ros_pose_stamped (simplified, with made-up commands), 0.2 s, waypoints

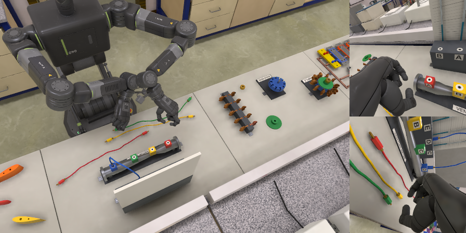R 445 -3 56, -8 -63 -77, 99 -17 3, 9, tips 18 29 106, 18 64 108, 6 43 74, -10 40 66, -21 39 59. L 595 191 138, 29 -15 -95, -76 -64 -13, 9, tips 17 -30 106, 18 -64 108, 6 -43 74, -10 -40 66, -22 -39 59. Base. Camera 1047 -113 1120, -41 31 -86, 50 86 7
right_pose: {position: {x: 0.4450, y: -0.0031, z: 0.0556}, orientation: {x: 0.723, y: 0.604, z: -0.246, w: 0.229}}
right_gripper: {position: 0.0093}
right_thumb: {thumb_x: 0.0175, thumb_y: 0.0294, thumb_z: 0.1063}
right_index: {index_x: 0.0179, index_y: 0.0640, index_z: 0.1076}
right_middle: {middle_x: 0.0063, middle_y: 0.0434, middle_z: 0.0741}
right_ring: {ring_x: -0.0098, ring_y: 0.0403, ring_z: 0.0663}
right_little: {little_x: -0.0213, little_y: 0.0392, little_z: 0.0594}
left_pose: {position: {x: 0.5953, y: 0.1907, z: 0.1377}, orientation: {x: 0.889, y: -0.427, z: 0.164, w: 0.004}}
left_gripper: {position: 0.0090}
left_thumb: {thumb_x: 0.0174, thumb_y: -0.0299, thumb_z: 0.1062}
left_index: {index_x: 0.0179, index_y: -0.0642, index_z: 0.1078}
left_middle: {middle_x: 0.0062, middle_y: -0.0434, middle_z: 0.0743}
left_ring: {ring_x: -0.0104, ring_y: -0.0397, ring_z: 0.0661}
left_little: {little_x: -0.0215, little_y: -0.0391, little_z: 0.0595}
base: {forward: 0.0000, left: 0.0000, turn_left: 0.000}

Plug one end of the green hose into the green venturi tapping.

right_pose: {position: {x: 0.4450, y: -0.0035, z: 0.0549}, orientation: {x: 0.723, y: 0.604, z: -0.246, w: 0.229}}
right_gripper: {position: 0.0092}
right_thumb: {thumb_x: 0.0175, thumb_y: 0.0290, thumb_z: 0.1063}
right_index: {index_x: 0.0177, index_y: 0.0638, index_z: 0.1075}
right_middle: {middle_x: 0.0063, middle_y: 0.0437, middle_z: 0.0747}
right_ring: {ring_x: -0.0103, ring_y: 0.0402, ring_z: 0.0662}
right_little: {little_x: -0.0213, little_y: 0.0389, little_z: 0.0592}
left_pose: {position: {x: 0.5374, y: 0.2704, z: 0.1177}, orientation: {x: 0.880, y: -0.469, z: 0.040, w: -0.057}}
left_gripper: {position: 0.0091}
left_thumb: {thumb_x: 0.0174, thumb_y: -0.0291, thumb_z: 0.1061}
left_index: {index_x: 0.0177, index_y: -0.0640, index_z: 0.1077}
left_middle: {middle_x: 0.0066, middle_y: -0.0435, middle_z: 0.0743}
left_ring: {ring_x: -0.0095, ring_y: -0.0403, ring_z: 0.0657}
left_little: {little_x: -0.0206, little_y: -0.0391, little_z: 0.0590}
base: {forward: 0.0000, left: 0.0003, turn_left: 0.000}
